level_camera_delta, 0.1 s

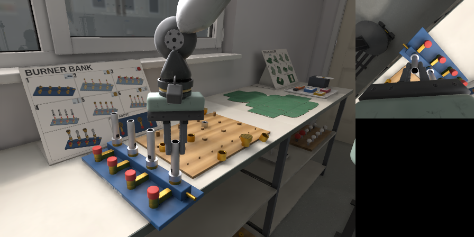R -4 229 413, 0 100 0, -100 0 -8, 19. Base. Camera 358, 0 36 93, 100 -1 0

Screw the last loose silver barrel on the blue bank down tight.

R500500499500555500481 B500500500
